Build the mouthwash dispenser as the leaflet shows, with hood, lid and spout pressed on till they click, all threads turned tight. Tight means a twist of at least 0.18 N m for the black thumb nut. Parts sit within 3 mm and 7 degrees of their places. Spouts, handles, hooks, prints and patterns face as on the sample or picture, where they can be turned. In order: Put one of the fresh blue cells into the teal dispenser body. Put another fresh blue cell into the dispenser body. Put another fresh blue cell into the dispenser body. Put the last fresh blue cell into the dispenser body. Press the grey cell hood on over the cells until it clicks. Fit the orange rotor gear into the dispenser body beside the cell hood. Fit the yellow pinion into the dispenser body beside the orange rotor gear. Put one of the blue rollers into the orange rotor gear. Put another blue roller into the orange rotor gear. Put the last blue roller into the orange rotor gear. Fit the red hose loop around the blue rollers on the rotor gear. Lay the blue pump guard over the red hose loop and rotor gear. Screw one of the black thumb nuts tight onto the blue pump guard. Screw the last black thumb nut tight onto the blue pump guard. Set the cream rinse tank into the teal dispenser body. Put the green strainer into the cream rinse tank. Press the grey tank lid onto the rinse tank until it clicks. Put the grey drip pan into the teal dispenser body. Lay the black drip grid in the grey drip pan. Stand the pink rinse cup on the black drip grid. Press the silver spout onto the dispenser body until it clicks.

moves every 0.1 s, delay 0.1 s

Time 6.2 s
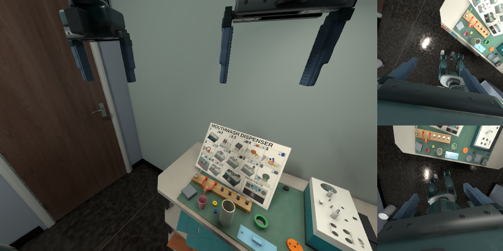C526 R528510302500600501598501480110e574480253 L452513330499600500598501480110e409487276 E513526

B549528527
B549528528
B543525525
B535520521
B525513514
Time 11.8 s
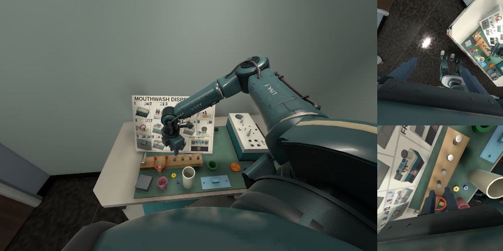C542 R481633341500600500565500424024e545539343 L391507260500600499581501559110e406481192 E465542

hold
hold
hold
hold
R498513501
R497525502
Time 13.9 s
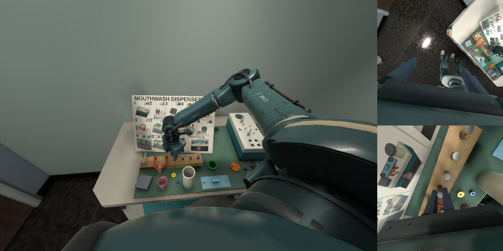C542 R480640341500600500565500424013e544545343 L391507260500600499581501559110e406481192 E465542

R505474500
R512469501500501500500
R527472502
R541477503
R548482503
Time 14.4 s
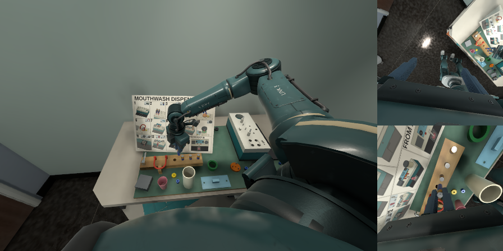C542 R492625342499600501565501424013e560538341 L391507260500600499581501559110e406481192 E465542

R549486503500501500500
R550488503
R550489503500501499500
R551490504
R551490504499501500500
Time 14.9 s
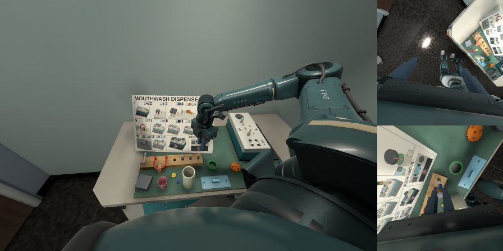C542 R519618345499600501563501423013e589539328 L391507260500600499581501559110e406481192 E465542

R551491504
R551492504500501499500
R551493504
R551494503500501499500
R551496504
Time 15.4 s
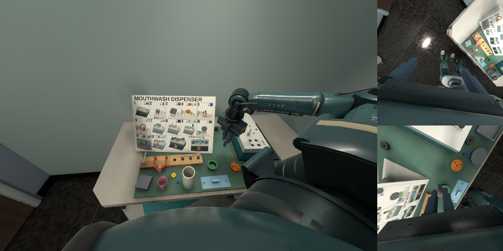C542 R548614348499600500562501422013e610548306 L391507260500600499581501559110e406481192 E465542

R552498504500501500500
R552499504e514512464
R549501504500501499500e510510470
R538506503e506507479
R526510502
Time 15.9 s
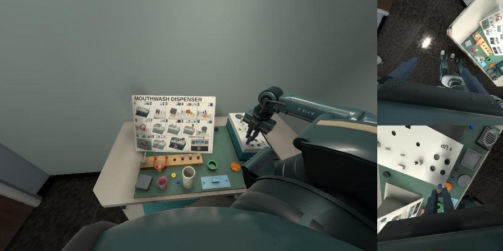C542 R574614350499600500561501421013e618554288 L391507260500600499581501559110e406481192 E465542

R513507502
hold
hold
hold
R502503501
R505506503
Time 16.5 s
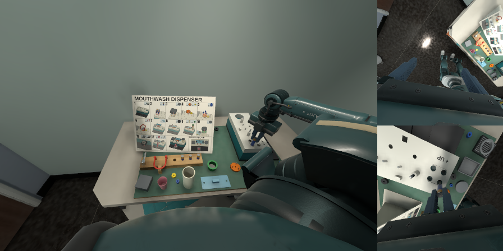C542 R578616351500600500561500421013e618554287 L391507260500600499581501559110e406481192 E465542

R504506502
R501504501500501500500
R502504500
R503504501
R502504502
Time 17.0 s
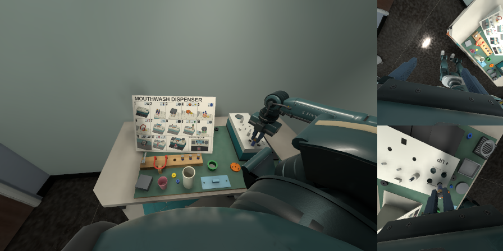C542 R579618352500600500560500420013e618554288 L391507260500600499581501559110e406481192 E465542

R501505503500500499500
R501506502
R501507500
hold
hold
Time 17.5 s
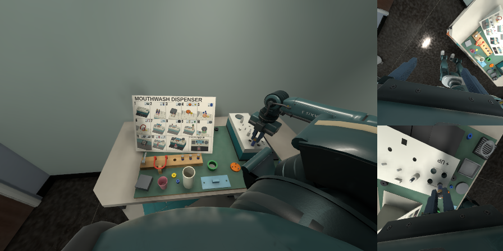C542 R579618352500600500561500420013e618554288 L391508260500600499581501559110e406481192 E465542

R498501498
R496496497
R496494498
hold
hold
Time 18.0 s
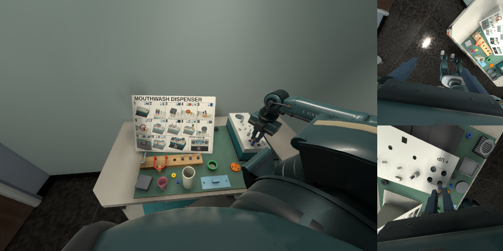C542 R578616351500600500560500420013e618553287 L391507260500600499581501559110e406481192 E465542

R500500500
R501501500
R503503502
R504506503501500499500
R503506502
